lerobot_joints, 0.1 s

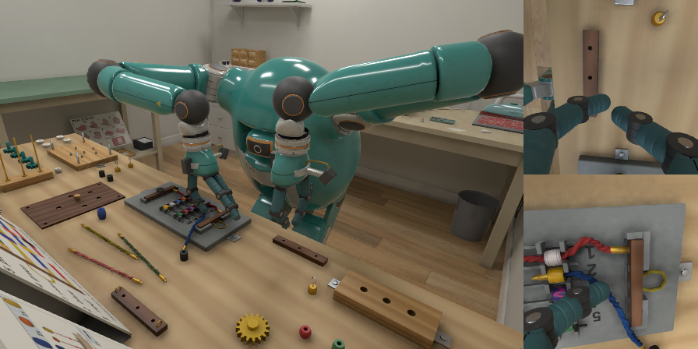R joints 120 43 -79 115 94 -77 8, 395 31 39, -1 14 -99, 1 99 14, 85, tips 0 -9 144, 12 82 143, -12 103 128. L joints 150 90 -115 131 -69 77 62, 381 243 93, -7 0 -100, 100 0 -7, 48, tips 0 9 145, 12 -9 146, -12 -103 128. Torso joints 357. Base. Camera 851 517 434, -73 -54 -42, -60 80 4
{"right_j1.pos": 119.7, "right_j2.pos": 43.5, "right_j3.pos": -78.6, "right_j4.pos": 115.4, "right_j5.pos": 94.0, "right_j6.pos": -77.4, "right_j7.pos": 8.4, "right_grip.pos": 68, "right_thumb_x.pos": 0.0, "right_thumb_y.pos": -9.5, "right_thumb_z.pos": 143.7, "right_index_x.pos": 11.5, "right_index_y.pos": 82.4, "right_index_z.pos": 142.7, "right_middle_x.pos": -11.5, "right_middle_y.pos": 103.4, "right_middle_z.pos": 128.0, "left_j1.pos": 149.9, "left_j2.pos": 90.1, "left_j3.pos": -114.7, "left_j4.pos": 130.8, "left_j5.pos": -68.6, "left_j6.pos": 76.9, "left_j7.pos": 62.0, "left_grip.pos": 38, "left_thumb_x.pos": 0.0, "left_thumb_y.pos": 9.2, "left_thumb_z.pos": 145.2, "left_index_x.pos": 11.5, "left_index_y.pos": -8.5, "left_index_z.pos": 146.3, "left_middle_x.pos": -11.5, "left_middle_y.pos": -103.4, "left_middle_z.pos": 128.0, "t1.pos": 357.2, "forward.pos": 0.0, "left.pos": 0.0, "turn_left.pos": 0.0}

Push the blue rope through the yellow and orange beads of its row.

{"right_j1.pos": 119.1, "right_j2.pos": 43.7, "right_j3.pos": -79.0, "right_j4.pos": 116.2, "right_j5.pos": 93.0, "right_j6.pos": -76.9, "right_j7.pos": 9.0, "right_grip.pos": 68, "right_thumb_x.pos": 0.0, "right_thumb_y.pos": -9.3, "right_thumb_z.pos": 144.1, "right_index_x.pos": 11.5, "right_index_y.pos": 82.2, "right_index_z.pos": 142.8, "right_middle_x.pos": -11.5, "right_middle_y.pos": 103.7, "right_middle_z.pos": 127.8, "left_j1.pos": 150.0, "left_j2.pos": 90.2, "left_j3.pos": -114.7, "left_j4.pos": 130.8, "left_j5.pos": -68.6, "left_j6.pos": 76.9, "left_j7.pos": 62.0, "left_grip.pos": 38, "left_thumb_x.pos": 0.0, "left_thumb_y.pos": 9.1, "left_thumb_z.pos": 145.2, "left_index_x.pos": 11.5, "left_index_y.pos": -8.4, "left_index_z.pos": 146.3, "left_middle_x.pos": -11.5, "left_middle_y.pos": -103.5, "left_middle_z.pos": 127.9, "t1.pos": 357.2, "forward.pos": 0.1, "left.pos": -0.1, "turn_left.pos": 0.0}
